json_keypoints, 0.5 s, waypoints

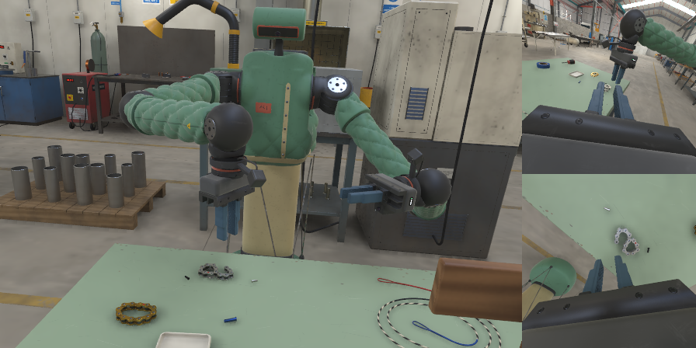R 992 -43 73, 1 1 -100, 85 -52 0, 22. L 935 197 146, 42 -91 0, -91 -42 0, 18. Camera 1645 60 409, -95 -6 -31, -8 100 5
{"right": {"points": [990.6, -44.5, 193.2, 974.1, -32.0, 73.1, 1009.8, -54.0, 73.2]}, "left": {"points": [884.6, 306.0, 146.0, 917.9, 189.2, 146.5, 952.3, 205.1, 146.5]}}

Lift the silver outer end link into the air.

{"right": {"points": [1013.4, -131.1, 140.3, 1028.0, -70.3, 36.3, 1059.0, -88.5, 36.3]}, "left": {"points": [884.6, 305.6, 146.1, 917.9, 188.8, 146.5, 952.3, 204.8, 146.5]}}
